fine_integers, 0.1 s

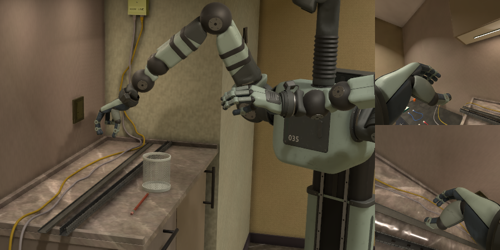R 376 -556 171, 16 -1 -99, 26 -97 5, 40, tips 13 13 105, 20 66 105, 5 66 105, -9 34 56. L 439 -22 341, 35 -83 -43, -79 -2 -61, 44, tips 12 -11 104, 18 -68 105, 3 -68 105, -10 -69 102. Camera 1569 872 609, -72 -66 -22, -68 73 2
37598,-55635,17090,30733,4058,2435,3967,1266,1344,10450,1963,6552,10549,513,6591,10494,-853,3379,5553,43878,-2219,34058,14274,-20268,15242,4428,1228,-1092,10413,1763,-6794,10523,348,-6767,10485,-1044,-6859,10217

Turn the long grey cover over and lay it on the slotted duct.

37627,-56407,14093,30784,6124,1223,3967,1278,1310,10454,1961,6572,10551,509,6521,10535,-853,3377,5613,42828,-3352,34235,13679,-22052,15558,4425,1221,-1086,10410,1759,-6800,10520,346,-6774,10480,-1047,-6839,10215
